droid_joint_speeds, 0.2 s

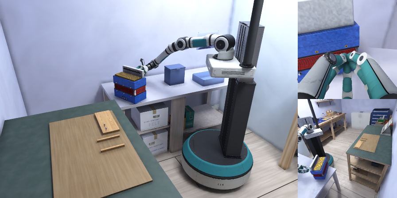R joints 37 92 40 85 78 19, 769 -224 813, 66 72 -21, 25 -47 -85, 3, tips 0 -10 147, 9 -3 147, 5 8 148, -6 8 147, -9 -3 147. Torso joints 693. Base. Camera 398 1656 1510, 11 -89 -44, -99 -12 -1

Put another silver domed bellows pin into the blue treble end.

[-0.08, -0.01, 0.03, 0.06, -0.06, -0.01, 1.00, 0.000, 0.000, 0.000, 0.000, 0.000, 0.000, 0.000, 0.000, 0.000, 0.000, 0.000, 0.000, 0.000, 0.000, 0.000, 0.000, 0.000, 0.000, 0.00]
